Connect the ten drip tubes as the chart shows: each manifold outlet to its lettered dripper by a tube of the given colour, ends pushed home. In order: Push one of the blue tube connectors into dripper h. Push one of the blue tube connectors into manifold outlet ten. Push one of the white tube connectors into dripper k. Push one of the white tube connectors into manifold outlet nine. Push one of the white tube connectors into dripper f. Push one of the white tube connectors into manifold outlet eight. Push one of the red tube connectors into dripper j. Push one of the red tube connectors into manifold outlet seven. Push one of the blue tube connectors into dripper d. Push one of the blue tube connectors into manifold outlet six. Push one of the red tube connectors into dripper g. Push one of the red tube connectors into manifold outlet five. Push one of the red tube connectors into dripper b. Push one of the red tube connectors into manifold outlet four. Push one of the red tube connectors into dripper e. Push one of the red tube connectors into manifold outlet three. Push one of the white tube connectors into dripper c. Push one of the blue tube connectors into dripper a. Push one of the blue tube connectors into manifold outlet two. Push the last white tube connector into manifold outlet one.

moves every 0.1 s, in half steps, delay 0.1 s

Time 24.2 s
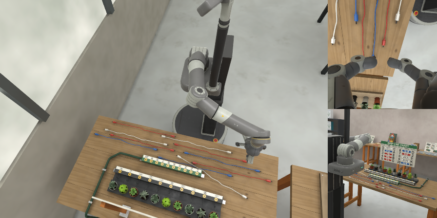C560 R599838355500600500520500598020t500477658i530625656m500520660r470625657e519751410

B489500499
B474500499
B460500497
B450500496
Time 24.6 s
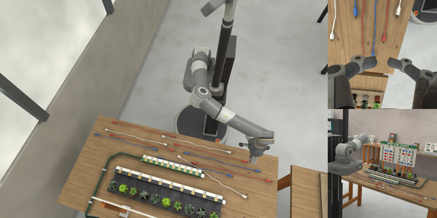C560 R607838354501600500519500598020t500477658i530625656m500520660r470625657e524751409

B446500496
B448500496
B454500497
B465500498
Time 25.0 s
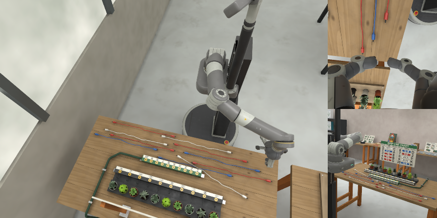C560 R629838348500600500520500598020t500477658i530625656m500520660r470625657e546751405

B479500498
hold
hold
hold
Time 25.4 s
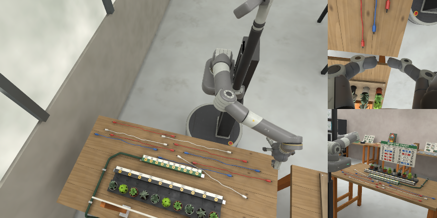C560 R635838346500600500521500598020t500477658i530625656m500520660r470625657e556751402

hold
R498512498 B500500500
R490526498
R484546497
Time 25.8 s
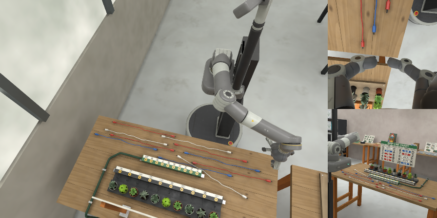C560 R634841346500600500521500598020t500477658i530625656m500520660r470625657e555753402

R482564495
R478582495500502500500e486550494
R472592493e482558497
R474592493e490556496
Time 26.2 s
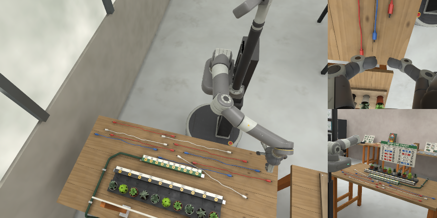C560 R629858345500600501521499598020t500477658i530625656m500520660r470625657e553763401

R480586495e494550498
R488572498e496544498
R490556498
R494538500
